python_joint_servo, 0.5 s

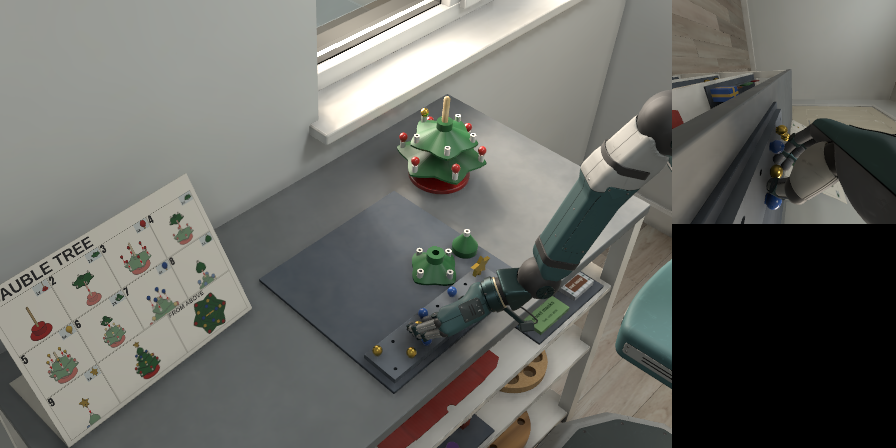R joints -50 28 134 -47 -52, 415 401 36, 73 13 -67, 0 98 19, 20, tips 14 29 124, 24 64 126, 7 64 125. Torso joints 585. Camera -146 1190 1195, 52 -52 -68, -71 -71 0
arm.servo_j([-0.877, 0.487, 2.337, -0.815, -0.907])
arm.gripper.move(0.020)
arm.move_thumb(0.014, 0.029, 0.124)
arm.move_index(0.024, 0.064, 0.126)
arm.move_middle(0.007, 0.064, 0.125)
torso.move(0.585)

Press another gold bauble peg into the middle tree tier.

arm.servo_j([-0.878, 0.490, 2.336, -0.818, -0.905])
arm.gripper.move(0.000)
arm.move_thumb(0.015, 0.033, 0.124)
arm.move_index(0.024, 0.054, 0.125)
arm.move_middle(0.007, 0.056, 0.125)
